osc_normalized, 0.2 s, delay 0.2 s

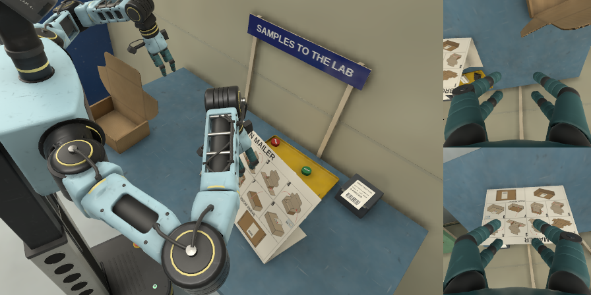R 422 -246 364, 28 -1 -96, 0 100 -1, 50, tips 19 -33 131, 19 33 131, -19 33 131, -19 -33 131. L 422 254 363, 28 0 -96, 0 100 -1, 49, tips 19 33 131, 19 -33 131, -19 -33 131, -19 33 131. Base. Camera 101 -642 956, 38 56 -73, 87 -50 6

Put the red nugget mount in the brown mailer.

[0.001, -0.006, -0.002, 0.000, 0.000, 0.000, 0.10, 0.000, 0.000, 0.000, 0.000, 0.000, 0.000, 0.000, 0.000, 0.000, 0.000, 0.000, 0.000, 0.001, -0.006, 0.001, 0.000, 0.000, 0.000, 0.12, 0.000, 0.000, 0.000, 0.000, 0.000, 0.000, 0.000, 0.000, 0.000, 0.000, 0.000, 0.000, 0.268, -0.277, -0.067]
